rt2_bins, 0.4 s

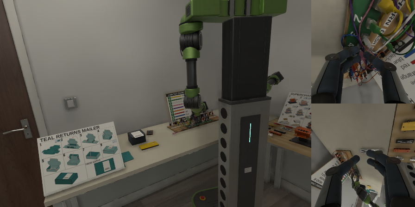R 364 -516 237, 24 32 -92, -94 -17 -31, 16, tips 0 -17 145, 12 16 147, -12 16 147. L 482 29 57, 47 -17 -87, 80 50 34, 6, tips 0 9 145, 12 -17 147, -12 -10 145. Base. Camera -911 641 604, 96 -16 -23, -18 -98 -9

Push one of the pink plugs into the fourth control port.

0 128 128 128 128 128 128 224 128 128 128 128 128 128 128 128 128 129 139 128 128 128 128 255 128 128 128 128 128 128 128 128 128 128 128 128
